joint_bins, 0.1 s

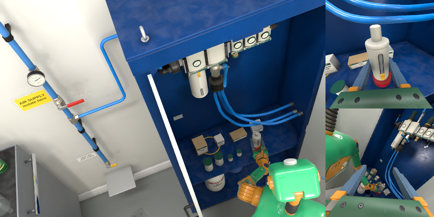R joints 43 36 15 117 -52 89 -41, 280 -85 500, 0 100 -7, 91 3 41, 80. L joints 24 14 -38 47 -65 -46 -66, 528 289 71, 83 48 -29, 50 -86 1, 46. Torso joints 582. Camera -425 13 1874, 43 41 -80, 45 -87 -20

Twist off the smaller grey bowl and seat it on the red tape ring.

128 128 128 128 128 128 128 255 131 126 126 119 124 129 135 115 128
